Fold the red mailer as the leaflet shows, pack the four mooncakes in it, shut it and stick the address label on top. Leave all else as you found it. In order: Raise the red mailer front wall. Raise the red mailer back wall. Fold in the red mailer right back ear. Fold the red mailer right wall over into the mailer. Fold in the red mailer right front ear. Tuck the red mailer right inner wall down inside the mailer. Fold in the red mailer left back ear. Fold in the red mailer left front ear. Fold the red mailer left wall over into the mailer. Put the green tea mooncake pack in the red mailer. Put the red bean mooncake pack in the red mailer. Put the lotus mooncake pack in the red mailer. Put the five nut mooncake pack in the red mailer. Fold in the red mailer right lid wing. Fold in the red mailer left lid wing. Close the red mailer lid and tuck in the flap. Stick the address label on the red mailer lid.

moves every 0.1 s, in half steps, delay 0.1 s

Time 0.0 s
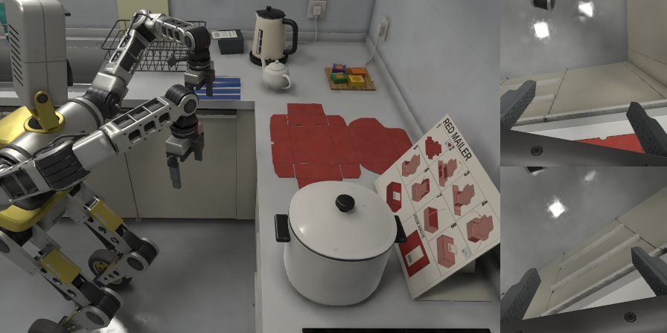C541 R461685457500600500536500593110e406641410 L462682537500600500536500593110e413639589

hold
R500494500 L500494500
R500480500e500482500 L500480500e500482500
R500464500e500464500 L500464500e500464500
R500454500e500456500 L500454500e500456500
R500454500e499456502 L500452500e498456499
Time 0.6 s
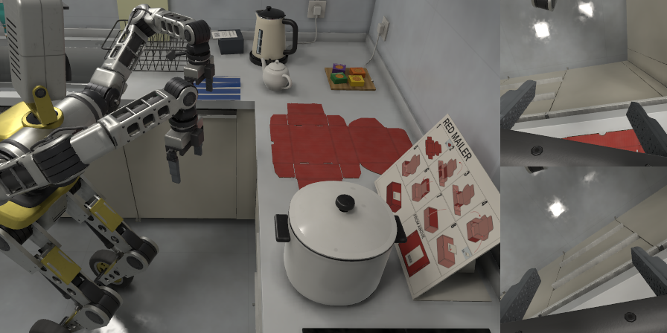C541 R461679457500600500536500593110e406637411 L462676537500600500536500593110e413635589

R500458500e499458502 L500458500e498458499
R500468500e501464498 L500470500e502464501
R500484500e503478497 L500486500e502478504
hold
R500502500
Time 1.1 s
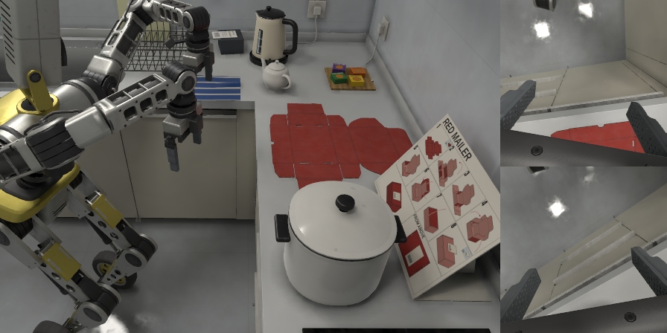C541 R461670457500600500536500593110e407627410 L462668537500600500536500593110e413625589

hold
hold
hold
B500500504
B500500513
B500500523
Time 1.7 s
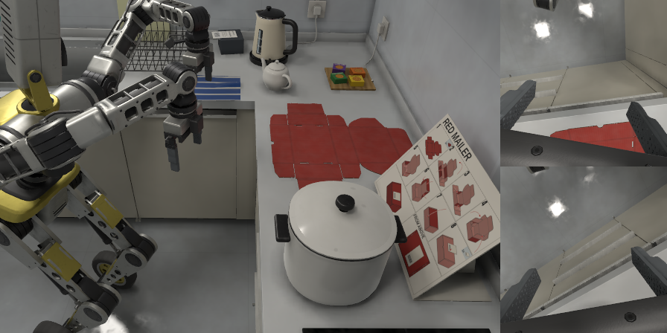C541 R461671457500600500535500594110e407627410 L461668538500600500535500594110e413625590

B500500532
L499500501 B500500540
R501500501 B500500549
R500500503 B500500557
B500500563
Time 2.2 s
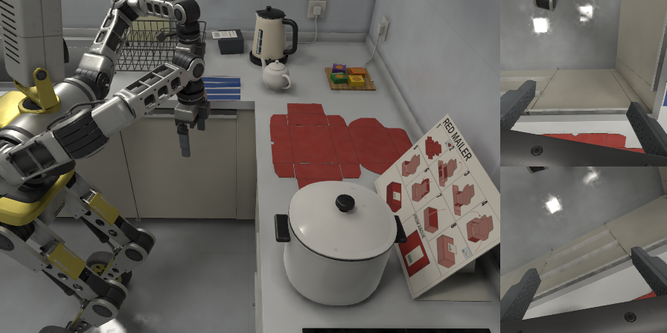C541 R464671474500600500521500598110e416627418 L452668554500600500521500598110e398626597

L498500501 B500500568
B500500572
B500500576
B500500578
B500500579
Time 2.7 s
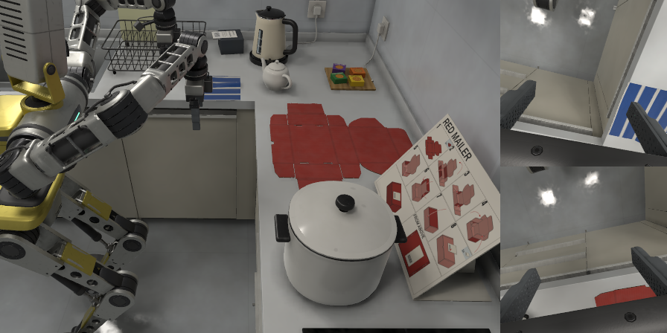C541 R463671505500600500493500600110e432627438 L429668578500600500493500600110e367626605

B500500579
B500500578
B500500575
B500500571
B500500566
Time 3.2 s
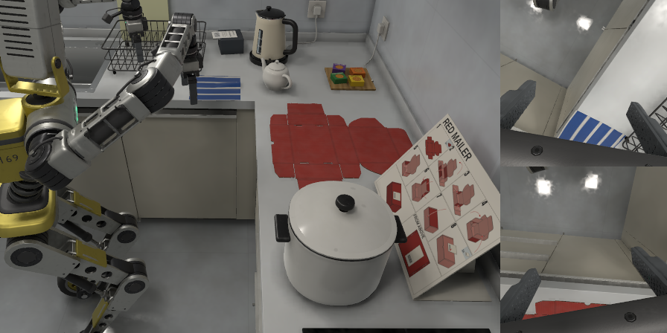C541 R452671536500600500464500593110e443627463 L399668597500600500464500593110e331626603

B500500560
B500500552
B500500545
L502500500 B500500537
B500500528
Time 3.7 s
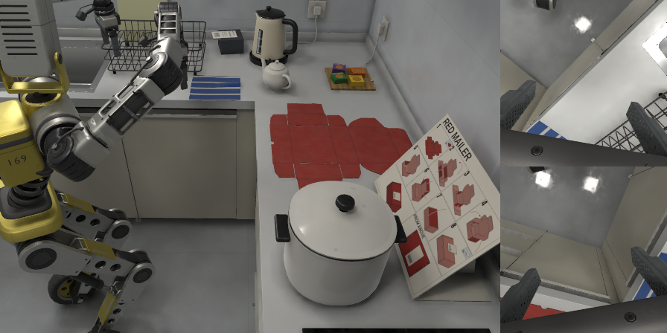C541 R440671556500600500446500584110e445627483 L375668604500600500446500584110e306626596

B500500518
R502500498 B500500508
L502498500
hold
hold
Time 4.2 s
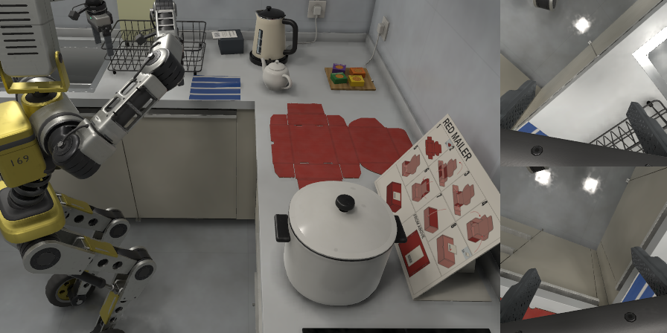C541 R437671559500600500442500581110e445627488 L370668604500600500442500581110e299625592

hold
B501500500
B507500500
B517500500
B528500500
B537500500
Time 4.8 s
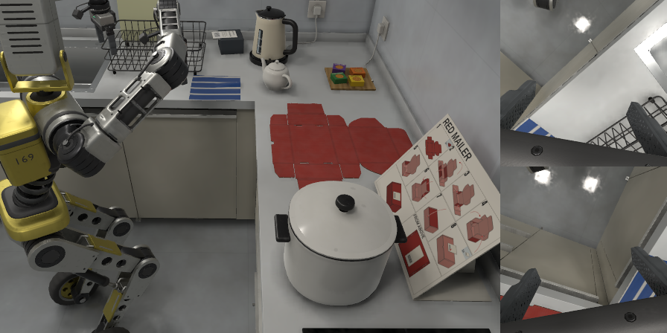C541 R440670562500600500442500581110e448627490 L374668607500600500442500581110e302625594

B546500500
B553500501
B558500501
B562500500
B565500500
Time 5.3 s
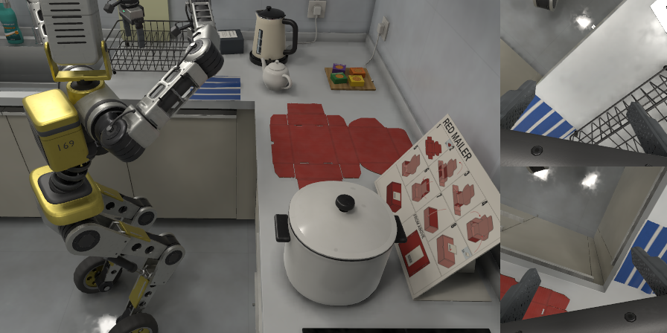C541 R463670578500600500442500581110e469627506 L396668624500600500442500581110e323625610

B567500500
B566500500
B562500500
B558500500
B552500500
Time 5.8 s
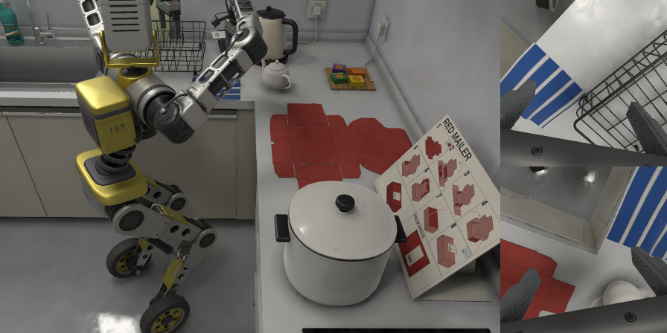C541 R493671599500600500442500581110e499627527 L426668645500600500442500581110e353625631

B545500501
B537500501
B528500500
B517500500
B507500499
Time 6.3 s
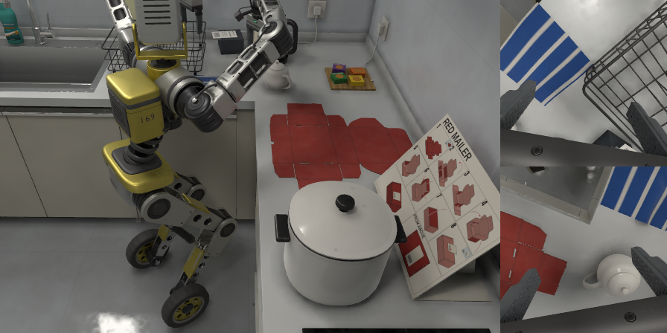C541 R510671612500600500442500581110e518627540 L443668657500600500442500581110e372625644

B501500494
B499500483
B500500470
R502500498 L502500500 B500500458
B501500447
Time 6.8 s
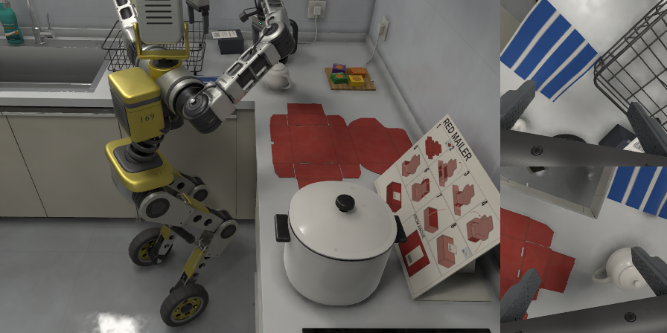C541 R515671607500600500447500585110e519627537 L451668656500600500447500585110e378625648

L502500498 B501500438
B500500432
R502500498 B500500428
B500500426
L502500500 B500500427
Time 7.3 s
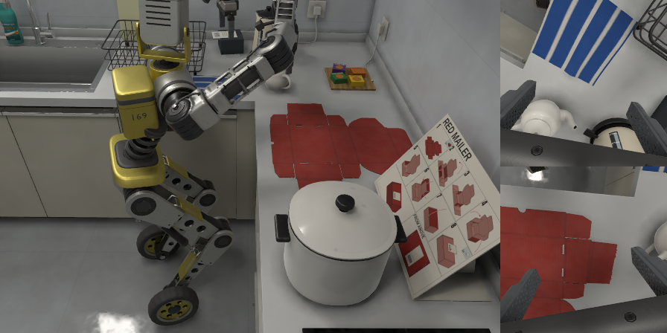C541 R529670582500600500470500595110e516627515 L480668646500600500470500595110e406625656

B500500430
B500500435
B500500442
L498500501 B500500452
R499500503 B500500463
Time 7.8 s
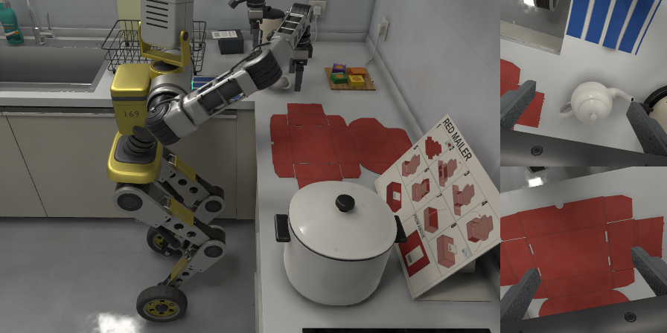C541 R537671555500600500495500600110e507627492 L505668630500600500495500600110e438625657

L499500503 B500500475
L499500503 B500500488
R499500503
L498500501
hold
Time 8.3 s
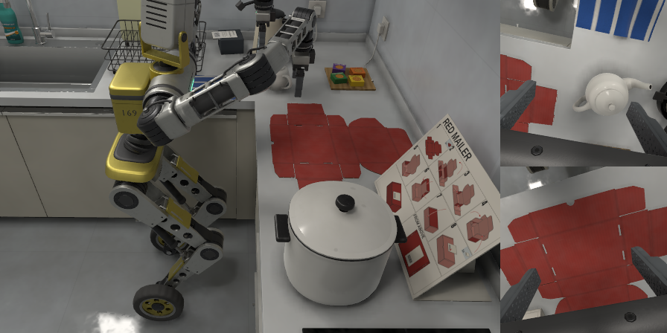C541 R538671549500600500501500600110e503627486 L511668625500600500501500600110e447625656

hold
hold
E489505
E465517
E433534
E400550
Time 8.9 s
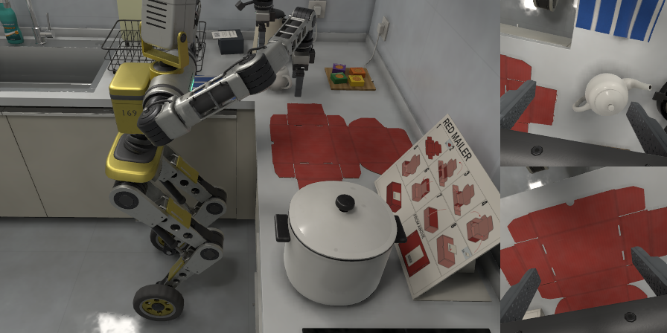C541 R538671549500600500501500600110e503627487 L511668625500600500501500600110e447625657

E375562
E362569
E362569
E376562
E401549
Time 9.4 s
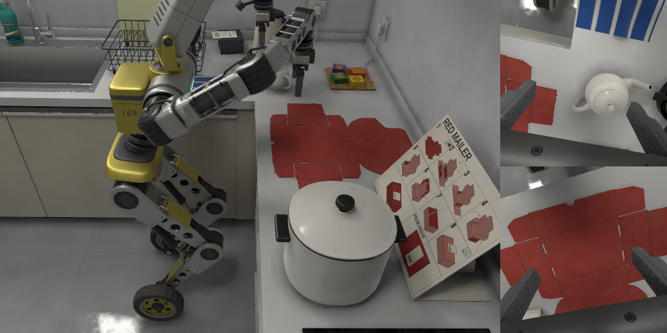C541 R538671549500600500501500600110e503627487 L511668625500600500501500600110e447625657

E436532
hold
hold
hold
hold
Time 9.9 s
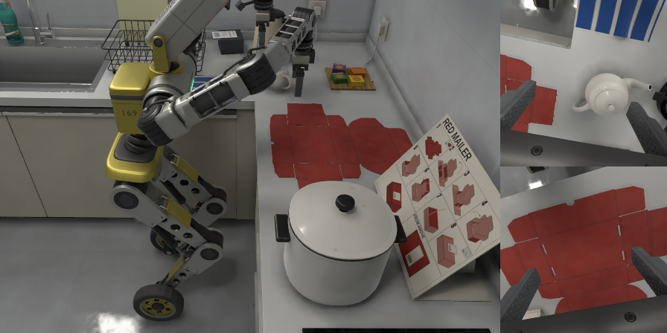C541 R538671549500600500501500600110e503627487 L511668625500600500501500600110e447625657

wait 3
R500494500e500494500 L500494500e500494500
R500480500e500480500 L500480500e500480500
R500464500e500464500 L500464500e500464500
R500452500e500456502 L500452500e500456498
R500448500e498454502 L500448500e500454496
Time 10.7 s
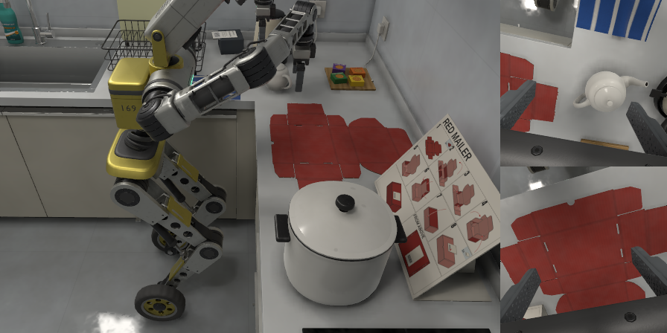C541 R538665549500600500501500600110e503623487 L511662625500600500501500600110e447621656

R500454500e498458502 L500454500e500456498
R500460500e500460500 L500460500e500460500
R500464500e502462500 L500464500e500462502
R500474500e504466496 L500476500e500468504
Re502482498
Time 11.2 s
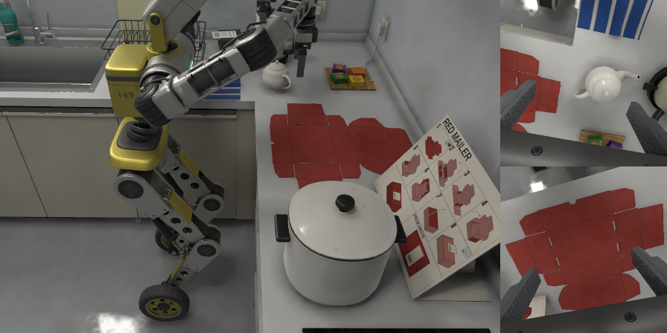C541 R538653549500600500501500600110e503611487 L511650625500600500501500600110e447609656

L500500500
hold
R500498500
hold
B500500498
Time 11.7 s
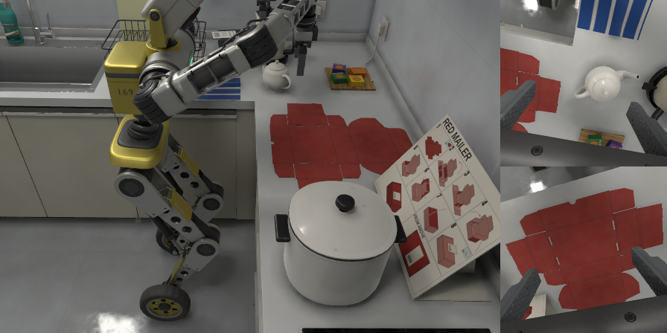C541 R538652549500600500501500600110e503609486 L511650625500600500501500600110e447607657

B500500487
B500500469
L502500498 B500500452
R502500496 B500500443
B500500442
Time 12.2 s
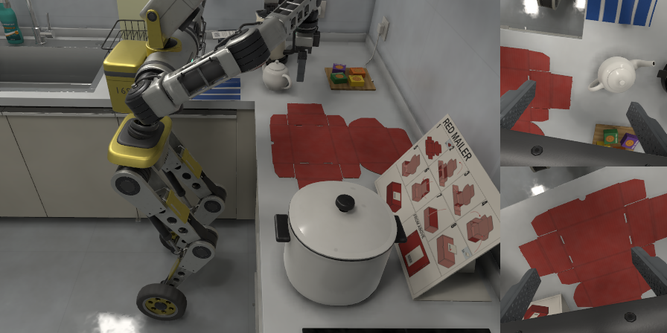C541 R538652537500600500512500599110e499609480 L520650615500600500512500599110e457607654

B500500449
B500500463
R498500502 B500500481
hold
L499500502
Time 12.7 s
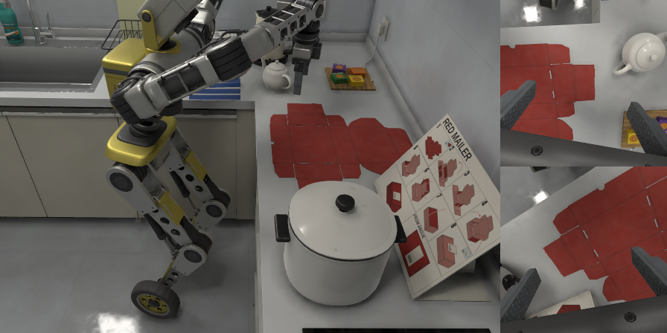C541 R537652521500600500526500597110e488609469 L530650601500600500526500597110e476607648

R500500502
hold
hold
hold
E512502
E536505
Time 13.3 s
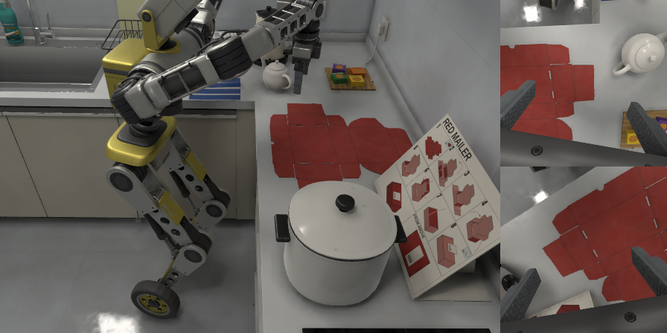C541 R537652522500600500526500597110e488609470 L529650602500600500526500597110e475607648

E563510
E575512
E566511
hold
hold
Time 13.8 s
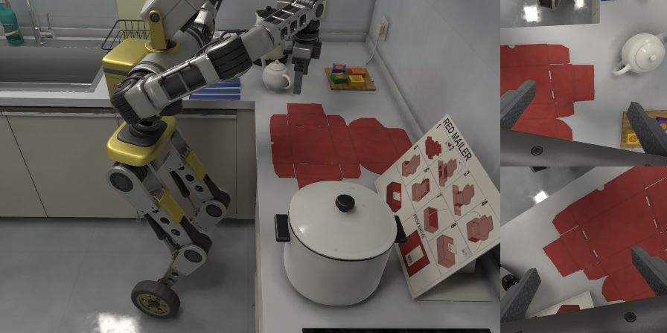C541 R537652522500600500526500597110e488609470 L529650602500600500526500597110e475607648

hold
hold
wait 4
L504502502500500498500
L509504507501500494500
L517508512501500492500
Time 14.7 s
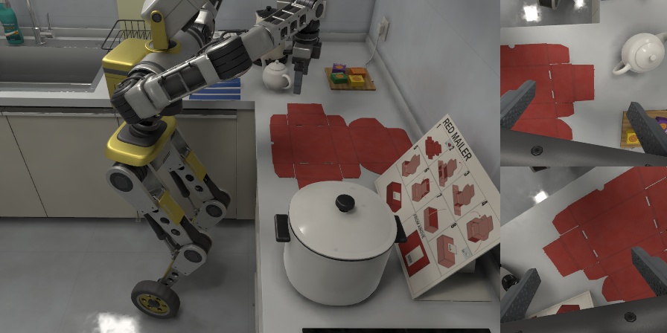C541 R537652522500600500526500597110e488609470 L530650602501600500526500597110e475607648

L526512517501500488500e493508507
L534516522500500482500e491512511
L539516526500500478500e488518515
L545518531503502476500e490522517
L553520534505504472500e490528519
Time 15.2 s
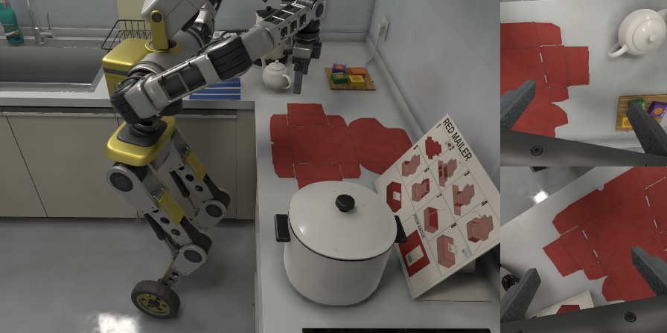C541 R537652522500600500526500597110e488609469 L537654607514599500525496597110e473611651

L556520536505506468500e490532519
L560520537506508464500e488536519
L565518533508512463500e490538519
L567516527512516461500e494542519
L568512519512520459500e496544518
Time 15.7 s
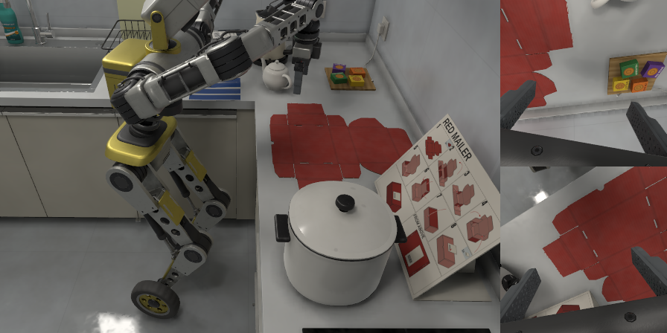C541 R537652522500600500526500597110e488609469 L553659617544590503529483594110e471620656

L569506509515524455500
L571498498515526453500
L570488483516532449500e503548510
L566480467518536448500e507552509
L556472448520540446500e516552504
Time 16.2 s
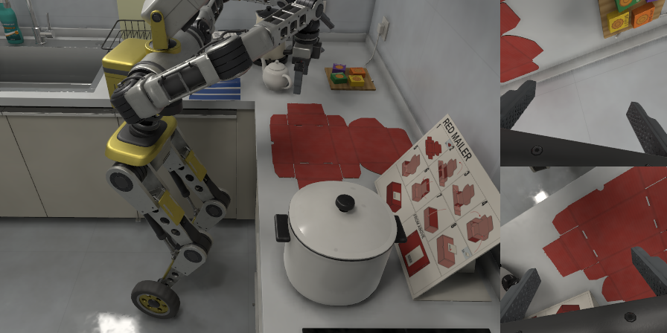C541 R537652522500600500526500597110e488609469 L573660618578563498537456582110e471633660

L544466428522544444500e516544502
L531456415522550442500e518538500
L518452411520550444500
L507450420516548445500
L493456431513548453500
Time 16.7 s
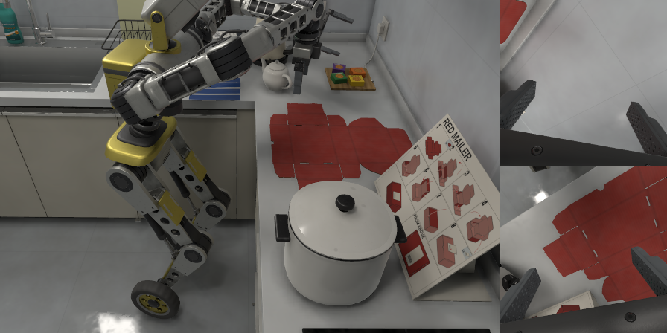C541 R537652522500600500526500597110e488609470 L584649598593519468534422553110e476645660

L482464440514548459500
L474474445516546464500
L465490448518546468500
L457506451519548472500
L450522456522548478500
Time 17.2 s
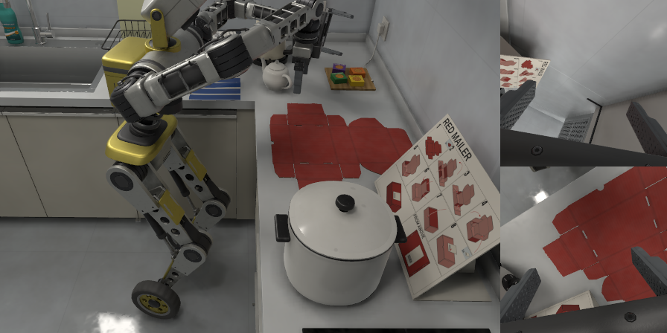C541 R537652522500600500525500597110e488608469 L578641581572494431519406528110e478647659

L448530464524546480500
L445540472526544485500
L444546480525542489500e508508499
Re500502504 L445550488525540493500e506494499
L448552496527536495500e506492501
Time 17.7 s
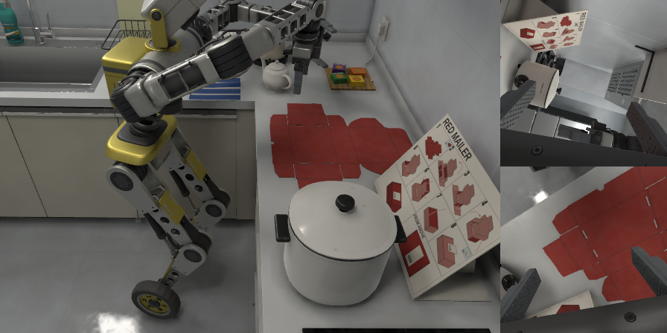C541 R537652522500600500526500597110e488608469 L564651572536503407508400499110e480650658

L445556502529538495500e506494501
L455554509524532499500e508500499
L461548512522528500500e508502499
L466542512520524502500e506500499
L472536513518520502500e506498501
